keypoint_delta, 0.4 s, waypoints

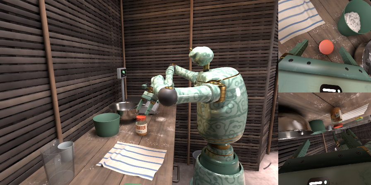R 92 281 1178, -68 46 -57, 64 0 -77, 106. L 11 297 976, -51 83 -23, -44 -2 90, 105. Camera 463, -1 18 98, 100 4 0

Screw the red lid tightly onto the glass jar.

R500500500 L513500519502502502491496497
